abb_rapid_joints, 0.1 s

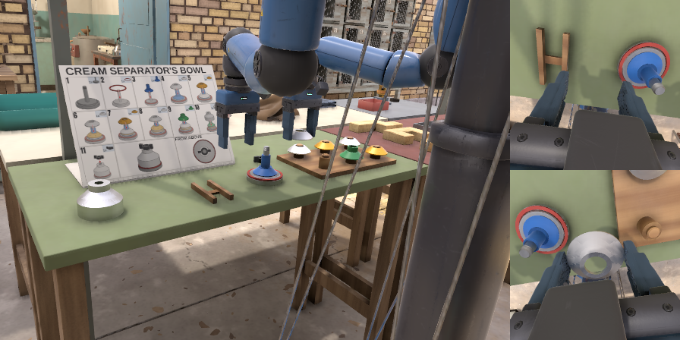R joints -22 -2 102 -1 -100 21, 400 -92 120, 0 -1 -100, 0 -100 1, 69. L joints -19 -1 100 0 -99 20, 412 98 116, 0 0 -100, 0 -100 0, 64. Torso joints 845. Base. Camera -408 623 379, 77 -55 -33, -56 -82 6
T_ROB_R: MoveAbsJ [-21.5,-2.0,101.8,-0.6,-100.0,21.4], vmax, fine, tool0;
T_ROB_R: g_MoveTo 69.1;
T_ROB_L: MoveAbsJ [-19.5,-0.7,99.8,0.3,-99.1,19.5], vmax, fine, tool0;
T_ROB_L: g_MoveTo 64.0;
Set_torso [845.0];
Set_base [0.0,0.0,0.0];

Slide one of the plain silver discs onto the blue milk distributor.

T_ROB_R: MoveAbsJ [-28.5,2.3,96.9,-0.2,-99.3,28.4], vmax, fine, tool0;
T_ROB_R: g_MoveTo 64.0;
T_ROB_L: MoveAbsJ [-11.5,-3.0,101.9,0.0,-99.0,11.5], vmax, fine, tool0;
Set_base [0.0,-0.1,0.0];
